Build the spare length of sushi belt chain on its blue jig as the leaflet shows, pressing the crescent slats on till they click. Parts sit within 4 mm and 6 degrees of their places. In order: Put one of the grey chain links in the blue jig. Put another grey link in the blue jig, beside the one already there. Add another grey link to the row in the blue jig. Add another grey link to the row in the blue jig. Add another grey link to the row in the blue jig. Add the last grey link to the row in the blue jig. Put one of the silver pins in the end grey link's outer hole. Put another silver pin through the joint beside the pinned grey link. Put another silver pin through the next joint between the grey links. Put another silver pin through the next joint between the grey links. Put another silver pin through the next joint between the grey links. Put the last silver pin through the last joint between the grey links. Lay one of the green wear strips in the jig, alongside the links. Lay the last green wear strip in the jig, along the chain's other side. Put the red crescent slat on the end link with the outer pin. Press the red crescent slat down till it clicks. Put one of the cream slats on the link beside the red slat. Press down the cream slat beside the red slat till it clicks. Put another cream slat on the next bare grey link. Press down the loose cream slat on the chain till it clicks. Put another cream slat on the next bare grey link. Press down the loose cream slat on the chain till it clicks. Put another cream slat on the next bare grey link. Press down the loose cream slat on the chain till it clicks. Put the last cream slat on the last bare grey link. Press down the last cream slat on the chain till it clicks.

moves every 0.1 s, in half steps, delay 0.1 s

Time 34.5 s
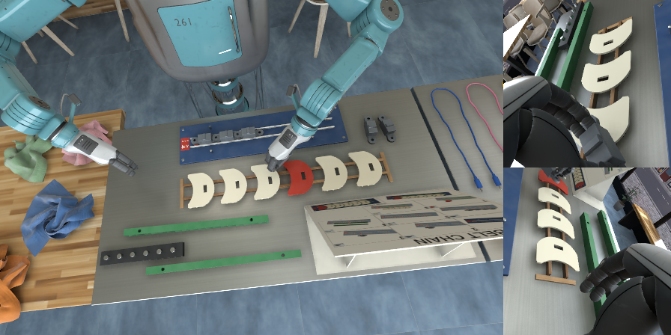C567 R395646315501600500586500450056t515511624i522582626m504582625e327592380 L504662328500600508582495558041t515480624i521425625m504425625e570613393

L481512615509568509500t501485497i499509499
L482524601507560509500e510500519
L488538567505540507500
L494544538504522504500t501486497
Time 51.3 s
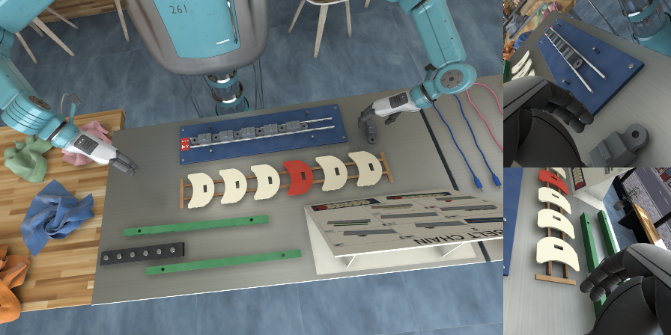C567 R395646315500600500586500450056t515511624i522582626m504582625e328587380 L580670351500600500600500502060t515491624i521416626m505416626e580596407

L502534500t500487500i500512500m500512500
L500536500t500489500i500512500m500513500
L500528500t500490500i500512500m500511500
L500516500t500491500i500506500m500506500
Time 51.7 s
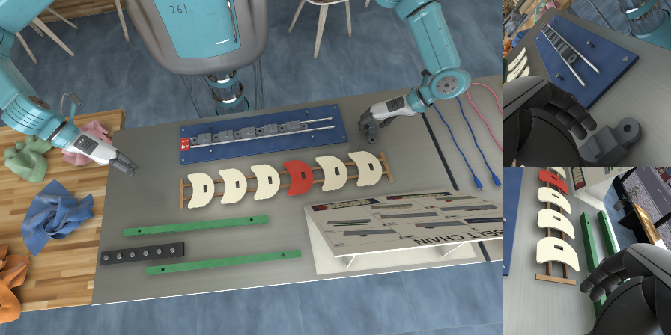C567 R395646315500600500586500450056t515511624i522582626m504582625e328587380 L580676351500600500600500502033t515478625i521429626m505430626e577600405

Lt500496500i500505500m500504500
Lt500500499m500501499
Lt501489497i500509498m500505498
Lt502479493i499514495m500508497
L500494500t502478493i499514495
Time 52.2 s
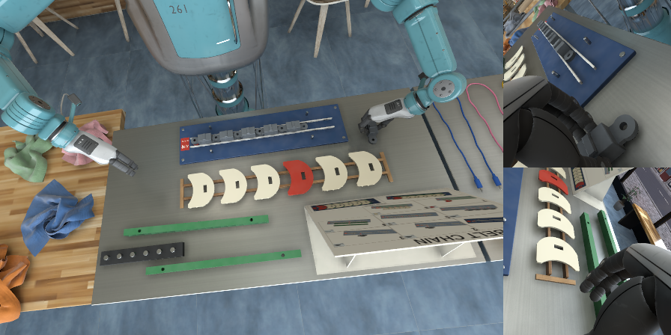C567 R395646315500600500586500450056t515511624i522582626m504582625e328587380 L580678351500600500600500502023t515474624i521436626m505435625e577600404

L498472500500498500500
L492450501500490500500t502480495
L474438504502470500500t502481495
L451440507504446500500t502482495i500512496
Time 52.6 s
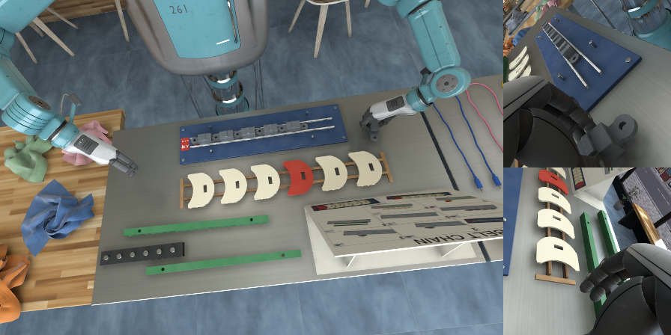C567 R395646315500600500586500450056t515511624i522582626m504582625e328587380 L579671351501600500600499508022t515473624i521436625m504435625e582595411

L433458510506426499500t501485496i500510497m500505498
L425480511506416499500t501487497i500509498m500505499
L429494511506422501500t501489497i499507498m500504499
L439498510504434500500t501490498
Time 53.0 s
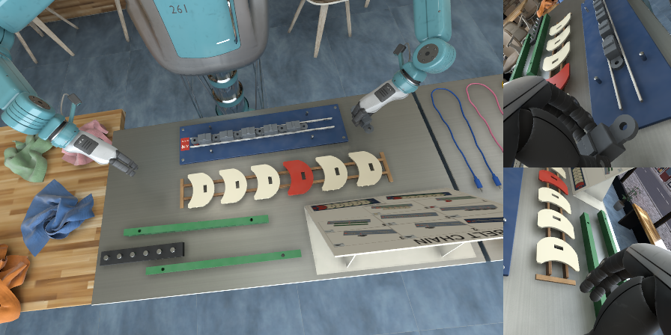C567 R395646315501600500586500450056t515511624i522582626m504582625e328587380 L566663353502600505582496557023t515473624i522436626m504435625e587582426

L445500509504440498500t501492498i499506498m500503499
L449500507504446498500t501493499i500505499
L451500505504450498500
L455500504504452498500t501491498
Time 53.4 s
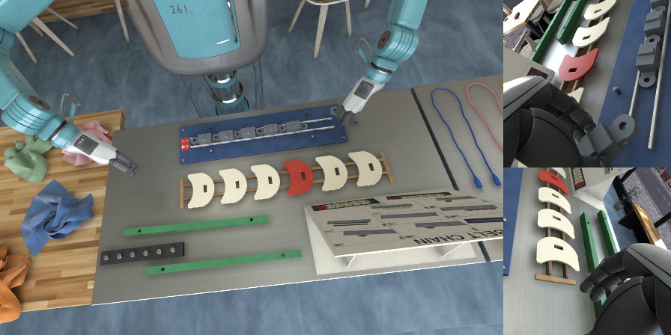C567 R395646315500600500586500450056t515511624i522582626m504582625e328587380 L554664355500600509552492585024t515474624i521436626m504435626e587578429

L457500506504452496500t500491498
L453508508504448496500t500492498
L449514505505444494500t500493498
L451520503503446494500t500494498i500504498m500502499e491550471
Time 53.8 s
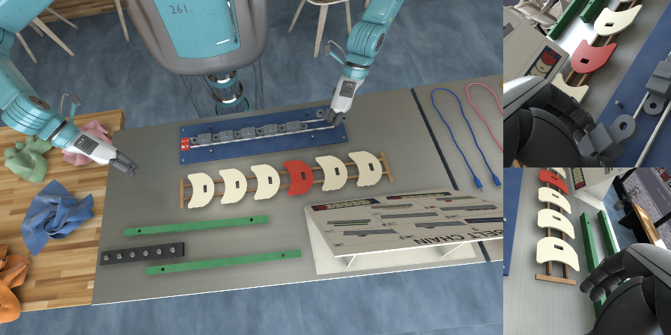C567 R395646315500600500586500450056t515511624i522582626m504582625e328587380 L546664357499599512524488596024t515474624i521436626m504435626e587580428

L464532501501456494500t500493498i500505498e489552469
L476540500500470496500t501490498i499506498m500503499
L488528501t501485496i499509497m500505498
L498510502t502479494i499513496m500507497
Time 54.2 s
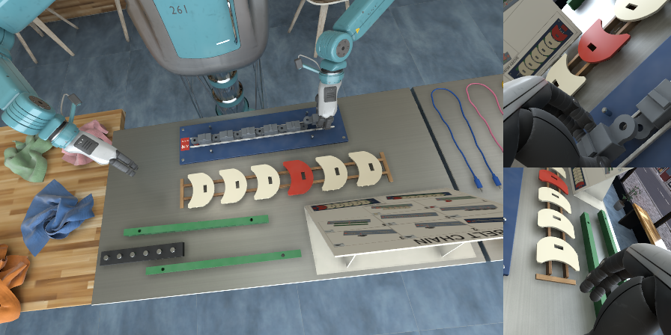C567 R395646315500600500586500450056t515511624i522582626m504582625e328587380 L538671357499599513492487599024t515474624i521436625m504435625e585591423

L500500500500500500500
L500500500
hold
L498504500502500498500t502481495
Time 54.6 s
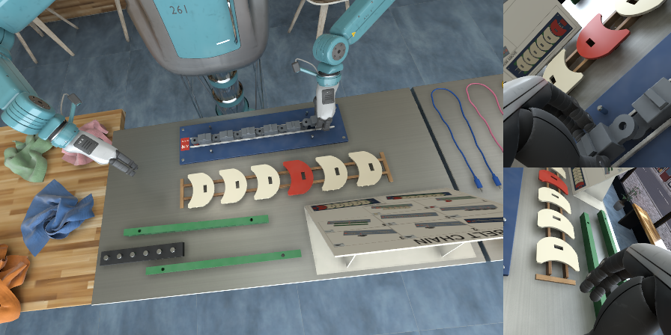C567 R395646315500600500586500450056t515511624i522582626m504582625e328587380 L537672357499599513490486599022t515473624i521436625m504436625e584592422

L494508499502500496500
L494508497t502482495i500512496m500506498
L496508498t501483496i500511497
L498508498t501484496i500510497m500505498
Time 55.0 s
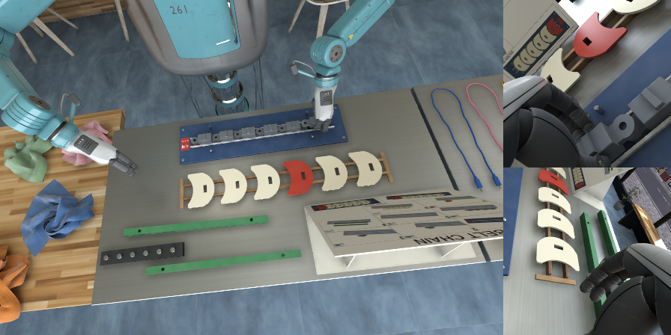C567 R395646315500600500586500450056t515511624i522582626m504582625e328587380 L536673357500599515490486598022t515473624i521436625m504436625e584594421

L498506496t501485496
L498504498496502500500t501486497i499509498m500505499
L498504502490502499500t501487497i499508498
L497506506484500498500t501488497m500504499
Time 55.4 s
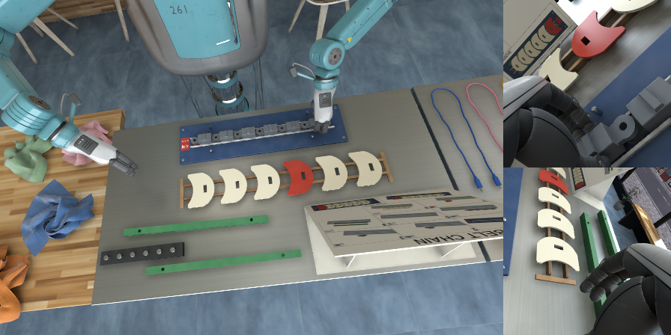C567 R395646315500600500586500450056t515511624i522582626m504582625e328587380 L536675356501599513491487599023t515473624i521436625m504435625e583595421

L499508508480500498500t501490498i500507498
L499506508484500498500t501492498i500506498m500503499
Lt501493499i500505499
Li500504499m500502499
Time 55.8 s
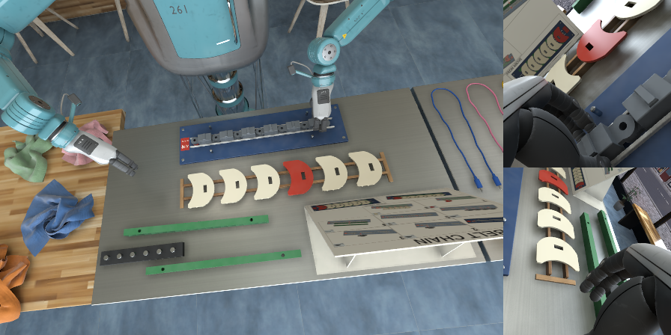C567 R395646315500600500586500450056t515511624i522582626m504582625e328587380 L536676357502600501491499600023t515474624i521436625m504436626e584595424

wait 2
Ri499500500 Lt500493498
Rt500496501i499505501m500493498
Rt500489501i497513501m500475486
Rt500482500i495518499m501465466
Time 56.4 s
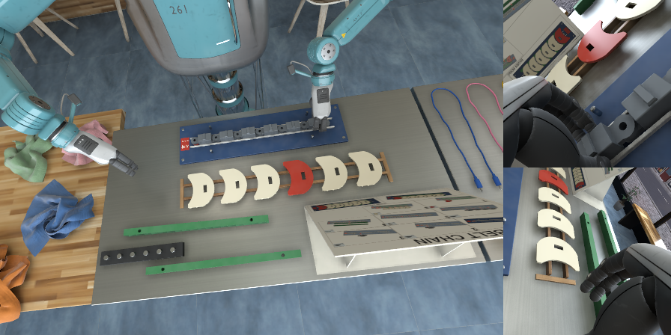C567 R395646315500600500586500450058t515509625i521586626m504578623e328587380 L536676357502600501491499600024t515474624i521436626m504435625e584595424

Rt500482498i495517497m502473460
Rt500487498m502487466
Rm501496483
Rm500499492
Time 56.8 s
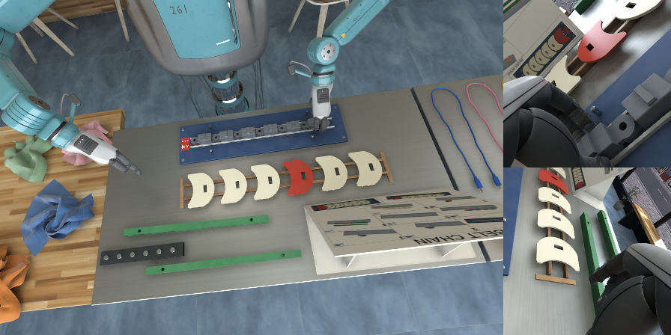C567 R395646315500600500586500450071t515489623i516605624m506544579e328587380 L536676357502600501491499600024t515474624i521436626m504435625e584595424

hold
R501502494500502500500t500504501i500497501m500500499 Lt500496499i500503499m500502499
R501508472500512500500t500509502i500491502 Lt500499500i500501500m500501500
R499518446500524500500t500513501i500489501 Lt500501500i500499500m500499500
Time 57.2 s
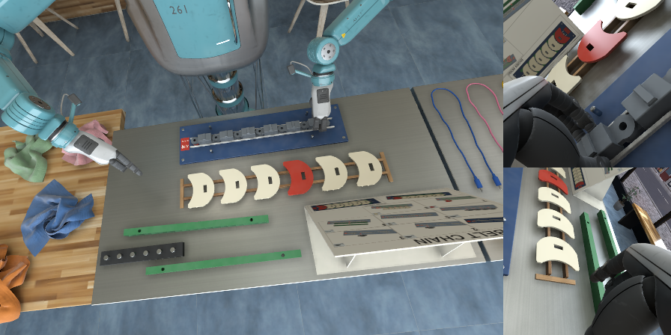C567 R395646315500600500586500449071t515488623i515605624m506544574e328587380 L536676357502600501491499600024t515474624i521436625m504435625e584595424

R500526420500536500500t500513500i500488500 Lt500501500i500498500m500498500
R499532403500546500500t500511500i500489500 Lt500502500i500498500m500497500
R500534394500550502500t500511500i500487500 Lt500502500i500497500m500497500
R500534392498550502500t500513500i500487500 L500494498t500506500i500492500m500492500
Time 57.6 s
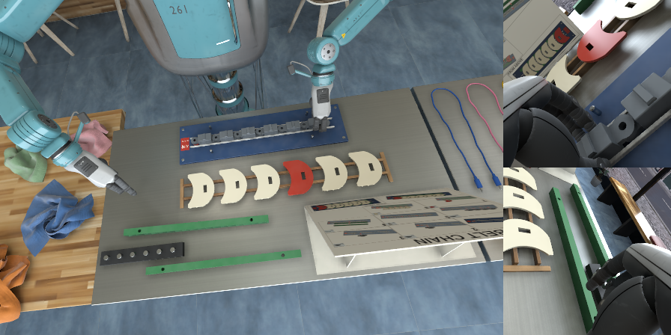C567 R395652297501600501568500427046t515505624i515588625m506544574e338593370 L536676357502600501491499600028t514477624i521433626m504433625e584595424

R500534390498550502500t500512500i500488500 L500476500t501511500i500487500m500488500
R498534391498550502500t500510500i500489500e580516441 L504458498498502500500t501511500i500487500m500487500
R498534391498550502500t500508500i500495500e594512441 L518444496498508502500
R500530398496546502500t500502500i500496500e602510445 L541442492500516504500t500503500
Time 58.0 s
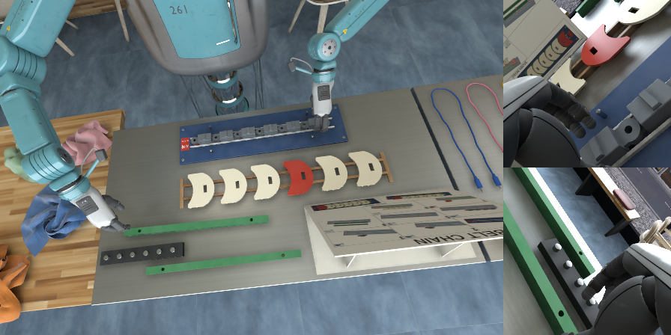C567 R395659274500600501538501408024t515519625i515573625m506544574e355597357 L536670357502600501492500600052t515487624i521420626m504420625e585589425

R500526420498538502500t500503500 L569450489502528504500
R499516444498528502500t500503499i500495499 L588460484500536502500
R499508472t500501500i500499500 L584468484498534502500
Rt500501500i500501500 L574478487500528500500
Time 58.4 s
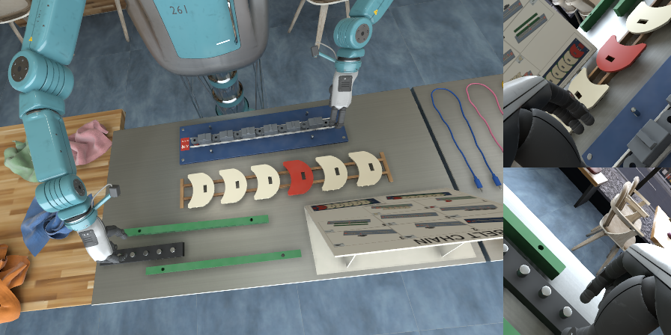C567 R395664259500600501515501401018t515523624i516569625m506544574e371598350 L551660355500600501513499599056t515489624i521418626m504417625e587573432

R498500498 L568480486500526500500
L563482488500526500500
L561484488500524500500
L561484488500524500500
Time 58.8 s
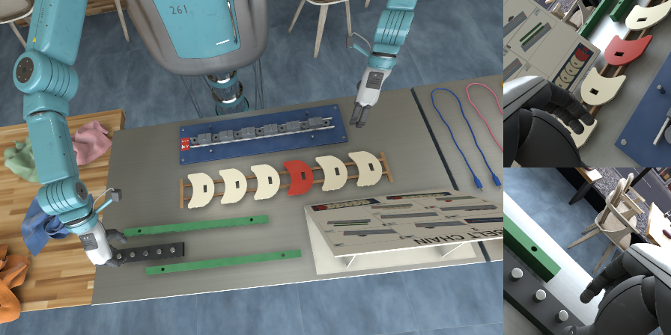C567 R395664259500600500515500401019t515523624i516571625m506544574e371598350 L565656352500600500531500595056t515489624i521418626m504417625e587570434

R500500500 L565482488500528500500
L582476484500536500500
L598472479500542500500
L607468478498544500500
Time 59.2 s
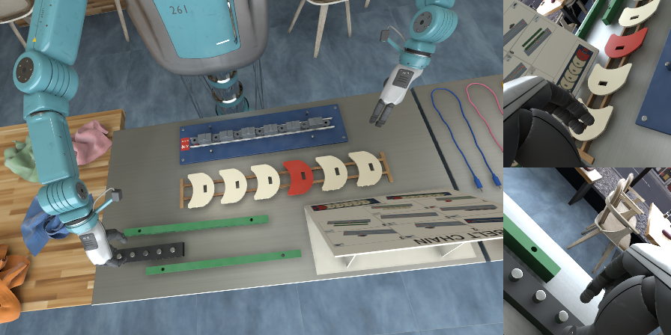C567 R395664259500600500515500401019t515523624i516571625m506544574e371598350 L581651349501600501551499586056t515489624i521418626m504417625e587574430

L604472480500542500500
L584478486500536500500
L557486491502526500500
L531492495
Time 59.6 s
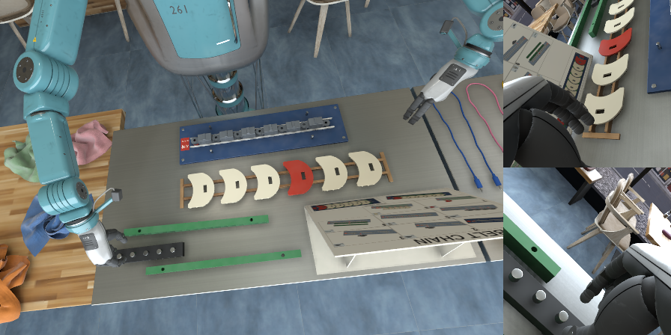C567 R395664259500600500515500401019t515523624i516571625m506544574e371598350 L601646345499600499573501568056t515489624i521418626m504417625e585585417

L510498499502504496500
hold
L502502500500500498500
hold
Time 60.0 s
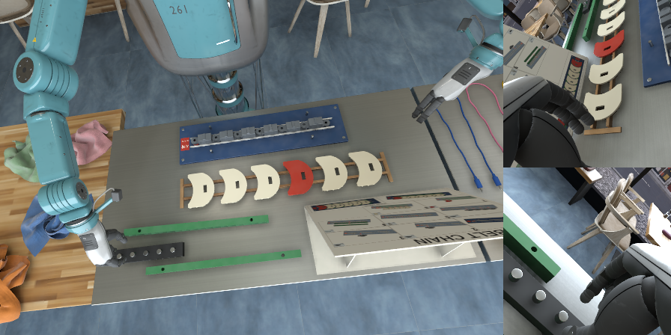C567 R395664259500600500515500401019t515523624i516571625m506544574e371598350 L603645345500600500575500566056t515489624i521418626m504417625e585586415

L500500500
R500498500 L500498500
Re488506501 Le504502504
Re478514500 Le505508507
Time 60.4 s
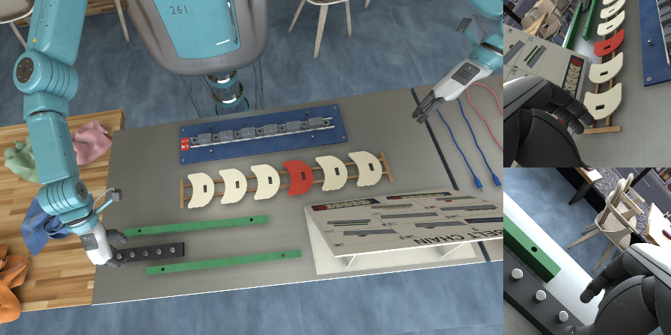C567 R395664259500600500515500401019t515523624i516571625m506544574e371598350 L603645345500600500575500566056t515489624i521418626m504417625e585586415

Re476518498 Le505514507
Re478516498 Le505516507
R500500500e484516498 L500500500e504514504
Re490512499 Le502510502
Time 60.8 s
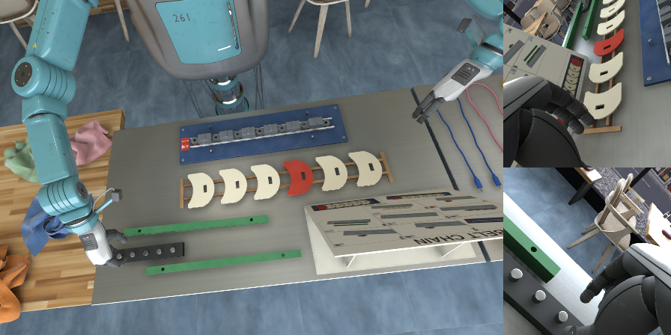C567 R395664259500600500515500401019t515523624i516571625m506544574e367601350 L603645345500600500575500566056t515489624i521418626m504417625e586588416

hold
hold
hold
hold
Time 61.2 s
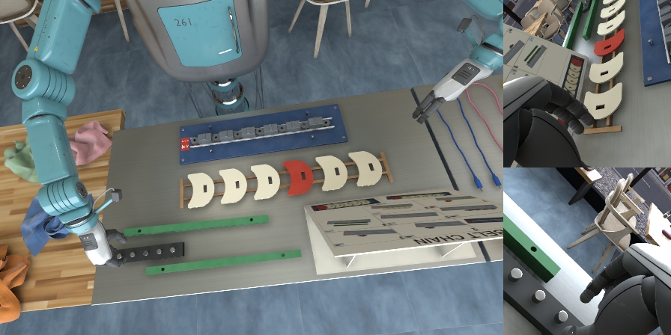C567 R394664259500600500515500401019t515523624i516571625m506544574e366603350 L603645345500600500575500566056t515489624i521418626m504417625e586590417

R501512490500506500500
R500524480500510498500
R502534484500508498500
R501534492
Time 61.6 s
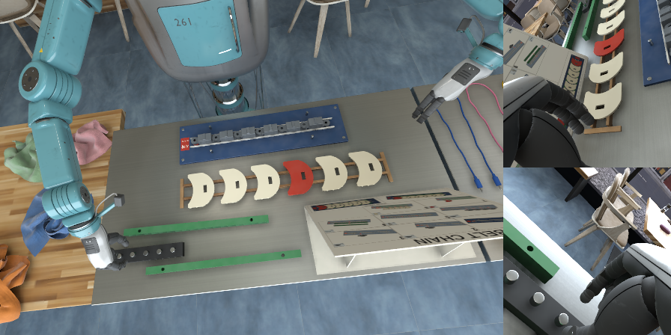C567 R395668256501600501510500400019t515523624i516571625m506544574e372604348 L603645345500600500575500566056t515489624i521418626m504417625e586590417

R500522498498502502500
hold
hold
R498500500
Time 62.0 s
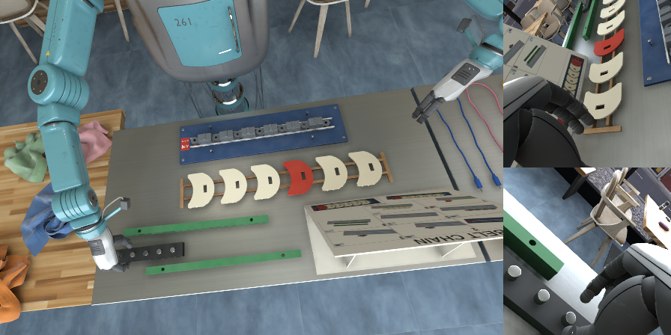C567 R395671256500600500509500400019t515523624i516571625m506544574e373605348 L603645345500600500575500566056t515489624i521418626m504417625e586590417

hold
R500506500t500505500i500496500
R500514500
R500520500t500505500i500496500
R500520500502500500500t500504500i500496500
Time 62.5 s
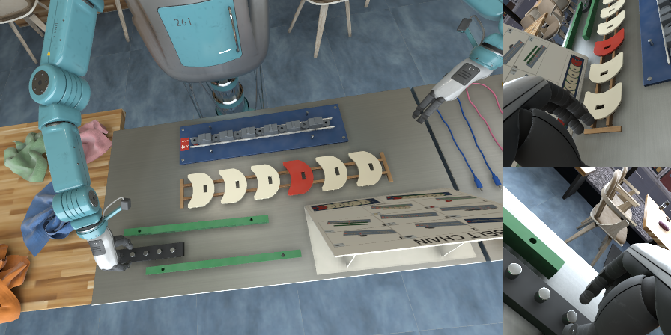C567 R394673256500600500509500400013t515527624i516568625m506544574e375606348 L603645345500600500575500566056t515489624i521418626m504417625e586590417

R500514500t500504500i500496500
Rt500504500i500496500
R500502500t500504500i500495500
Rt500504500i500495500
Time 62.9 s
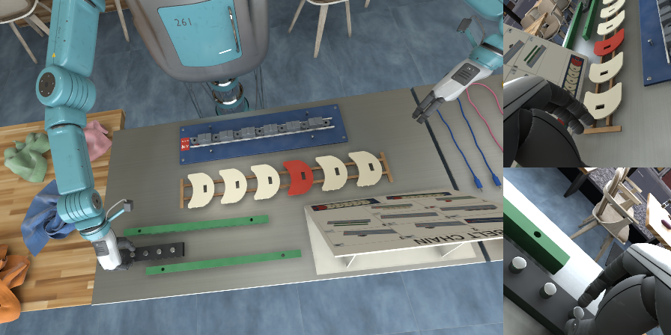C567 R394675256500600501509501400006t515532624i516563625m506544574e377607348 L603645345500600500575500566056t515489624i521418626m504417625e586590417

Rt500504500i500495500
Rt500501500i500498500
Rt500504499i500496499m500500499
Rt500505498i501495498m500500497
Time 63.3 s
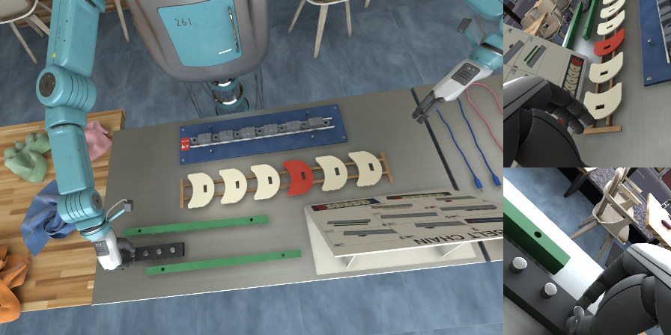C567 R395675256500600500509500400003t515534625i516560626m506544574e377607348 L603645345500600500575500566056t515489624i521418626m504417625e586590417

R500492500t500507498i501493498
R500478500m500500497
R502460502m500500497
R503448510m500500497
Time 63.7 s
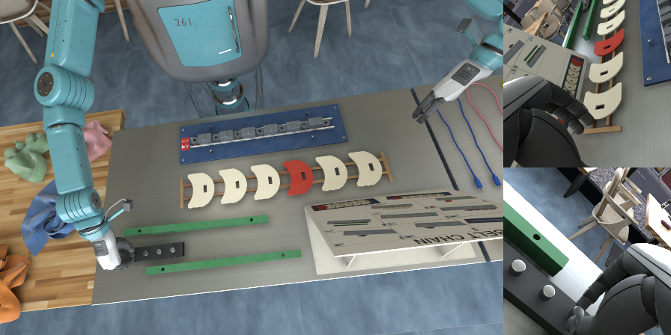C567 R395672256500600501509501400002t515535624i516559626m506544571e374605348 L603645345500600500575500566056t515489624i521418626m504417625e586590417

R513450531
R526464563m500500497
R538478590e418496538
R544490607e428498539
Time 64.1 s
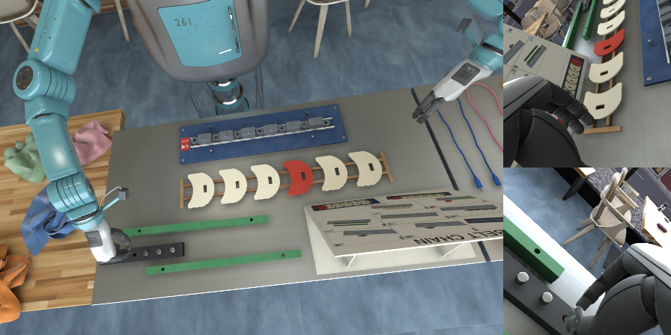C567 R398664263500600500509500400002t515535624i516559626m506544568e363604351 L603645345500600500575500566056t515489624i521418626m504417625e586590417

R549498617
R553502622502498498500
R553502620
R551502619
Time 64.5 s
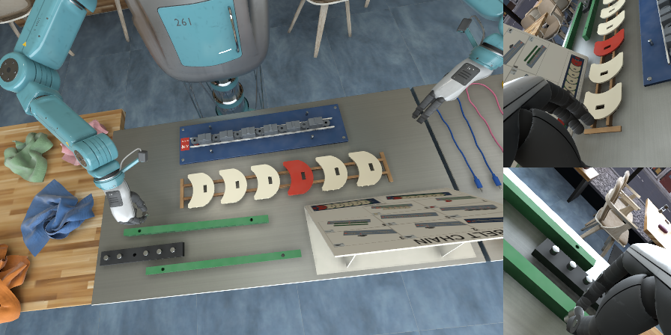C567 R407662286500600499509499400002t515535624i516559626m507544567e350605359 L603645345500600500575500566056t515489624i521418626m504417625e586590417

R551500619e488514517
R553500622e497516510
R553502622502500500500e508522505
R553502620e520530502
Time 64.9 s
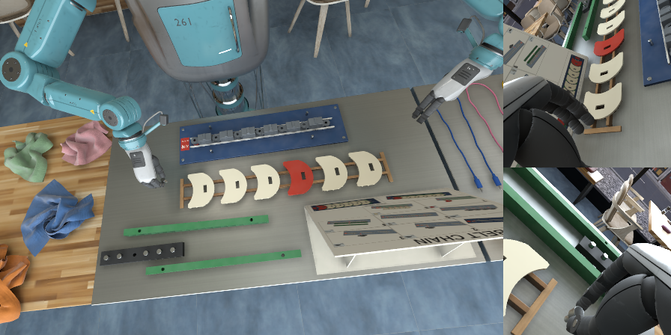C567 R418662311500600499510499400002t515535624i516559626m507544567e347608363 L603645345500600500575500566056t515489624i521418626m504417625e586590417

R553504620e530536499
R551506617e540544498
R546514605e546548498
R533530575e538542504
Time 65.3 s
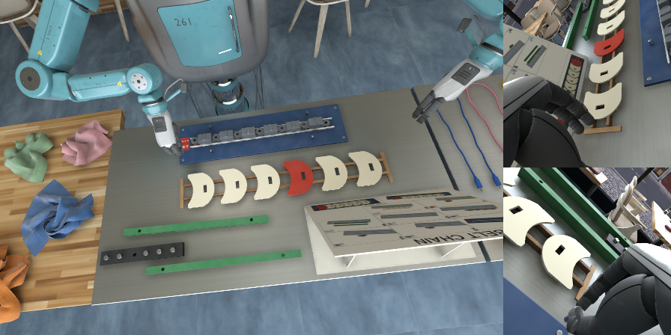C567 R428662336501600499509499400002t515535624i516559626m507544567e352616364 L603645345500600500575500566056t515489624i521418626m504417625e586590417

R520538546
R508526521
hold
hold
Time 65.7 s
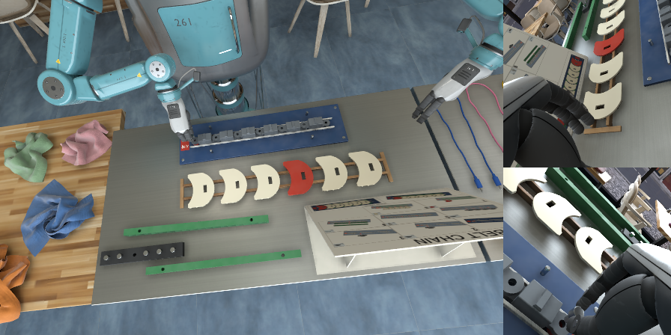C567 R433668348500600500509500400002t515535624i516559626m507544567e357623365 L603645345500600500575500566056t515489624i521418626m504417625e586590417

hold
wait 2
R500498498
hold
hold
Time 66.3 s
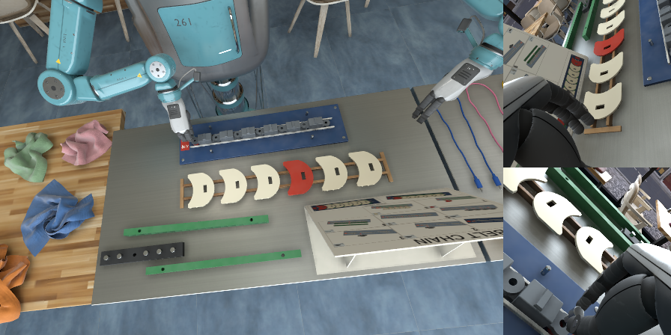C567 R433668347500600500510500400002t515535624i516559626m507544567e357622365 L603645345500600500575500566056t515489624i521418626m504417625e586590417

R496504504496500498500
R495510506492500495500
R495512506
R500512502
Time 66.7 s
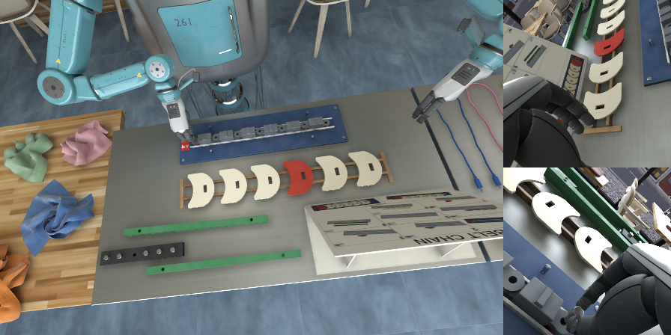C567 R433669348502600497509497400002t515535624i516559626m507544567e356623366 L603645345500600500575500566056t515489624i521418626m504417625e586590417

R500514500
R500516500
R500516500
R500516500
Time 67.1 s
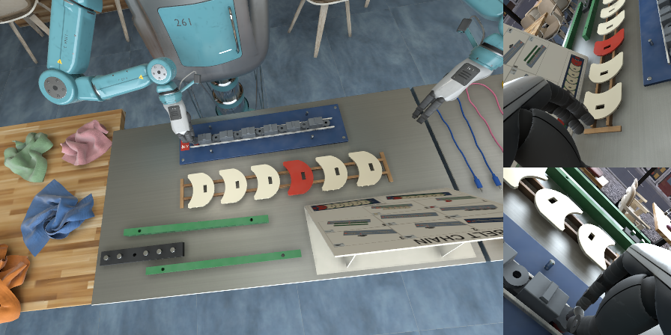C567 R433672348502600497510497401002t515535624i516559626m507544567e356624367 L603645345500600500575500566056t515489624i521418626m504417625e586590417

R500510500
hold
hold
Rt501505499i501496499
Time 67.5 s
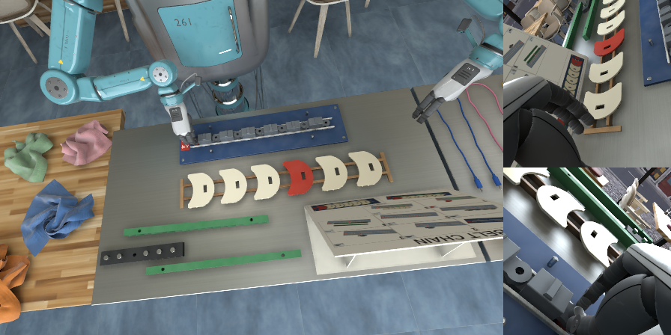C567 R433674348502600497509497401002t515535624i516559626m507544567e356625368 L603645345500600500575500566056t515489624i521418626m504417625e586590417

Rt500502500i500499500
Rt500499500i500501500
Rt500499500i500501500
Rt500498500i500502500
Rt500497500i499502500
